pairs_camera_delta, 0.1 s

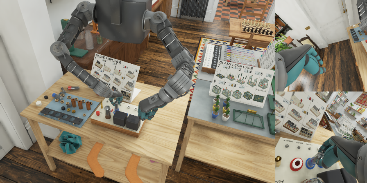R -147 83 1425, 2 77 64, 77 -42 48, 20, tips 17 29 124, 24 66 125, 7 64 125, -11 43 56. L 37 114 883, -8 77 63, 98 -5 19, 4, tips 15 -33 124, 16 -61 125, 7 -43 74, -10 -40 66. Base. Camera 1936, 3 -77 -63

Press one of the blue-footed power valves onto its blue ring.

R: position x=+0 y=+0 z=+0 rotation rx=+0.1 ry=+0.0 rz=-0.1 grip=-15 thumb thumb_x=+2 thumb_y=+37 thumb_z=-17 index index_x=-4 index_y=-24 index_z=-9 middle middle_x=-1 middle_y=-16 middle_z=-8 ring ring_x=+0 ring_y=+0 ring_z=+0 | L: position x=+0 y=+0 z=+0 grip=+1 thumb thumb_x=+0 thumb_y=+0 thumb_z=+0 index index_x=-1 index_y=+1 index_z=+0 middle middle_x=+0 middle_y=+0 middle_z=+0 ring ring_x=+0 ring_y=+0 ring_z=+0 | base forward=+0 left=+0 turn_left=+0.0
